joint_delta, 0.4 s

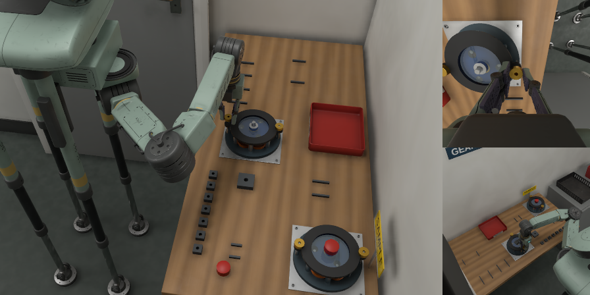R joints 57 101 -70 135 -68 96 -8, 535 69 96, 0 0 -100, -100 2 0, 24. Torso joints 593. Base. Camera 666 -957 1140, -10 65 -76, 99 15 0

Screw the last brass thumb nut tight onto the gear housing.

R501498497503497498502489 B500500500
